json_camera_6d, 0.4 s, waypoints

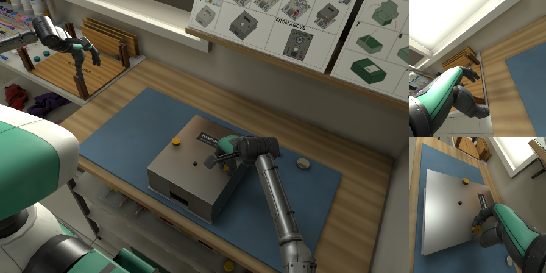R 59 84 836, -3 67 75, -34 -71 62, 18, tips 12 30 124, 24 57 124, 6 67 125, -10 42 56, -22 42 51. L -397 -229 1042, -3 67 74, -28 71 -65, 79, tips 15 0 124, 24 -94 125, 7 -94 126, -10 -40 66, -22 -39 60. Base. Camera 811, 4 -66 -75
{"right": {"position": [0.059, 0.084, 0.836], "rotation": [-0.939, 0.240, -0.246, -0.343, -0.707, 0.619], "gripper": 0.018, "thumb": [0.012, 0.030, 0.124], "index": [0.024, 0.057, 0.124], "middle": [0.006, 0.067, 0.125], "ring": [-0.010, 0.042, 0.056], "little": [-0.022, 0.042, 0.051]}, "left": {"position": [-0.397, -0.229, 1.042], "rotation": [0.960, 0.225, -0.167, -0.279, 0.710, -0.646], "gripper": 0.079, "thumb": [0.015, 0.000, 0.124], "index": [0.024, -0.094, 0.125], "middle": [0.007, -0.094, 0.126], "ring": [-0.010, -0.040, 0.066], "little": [-0.022, -0.039, 0.060]}, "base": [0.000, 0.000, 0.000]}

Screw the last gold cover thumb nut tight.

{"right": {"position": [0.059, 0.084, 0.836], "rotation": [-0.939, 0.239, -0.246, -0.342, -0.707, 0.619], "gripper": 0.036, "thumb": [0.014, 0.022, 0.124], "index": [0.023, 0.072, 0.125], "middle": [0.007, 0.072, 0.125], "ring": [-0.010, 0.040, 0.061], "little": [-0.021, 0.040, 0.056]}, "left": {"position": [-0.397, -0.229, 1.042], "rotation": [0.960, 0.225, -0.167, -0.279, 0.710, -0.647], "gripper": 0.079, "thumb": [0.014, 0.000, 0.124], "index": [0.024, -0.094, 0.125], "middle": [0.007, -0.094, 0.126], "ring": [-0.010, -0.040, 0.065], "little": [-0.022, -0.039, 0.060]}, "base": [0.000, 0.000, 0.000]}
